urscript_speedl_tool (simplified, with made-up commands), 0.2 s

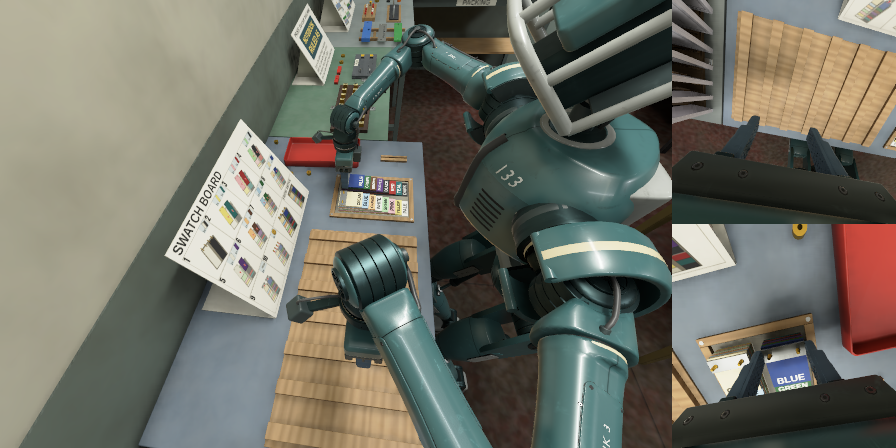R -3 670 702, -1 100 1, 13 -1 99, 57. L 21 484 151, 1 100 0, 13 0 99, 66. Base. Camera 1515, -4 79 61, 100 5 0

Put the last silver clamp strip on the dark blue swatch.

right: speedl(in_tool([0.001, -0.005, 0.001, 0.00, 0.00, 0.00]), a=5)
right: rq_move(87)
left: speedl(in_tool([0.000, 0.000, 0.000, 0.00, 0.00, 0.00]), a=5)
left: rq_move(102)
set_base([0.000, 0.000, 0.00])
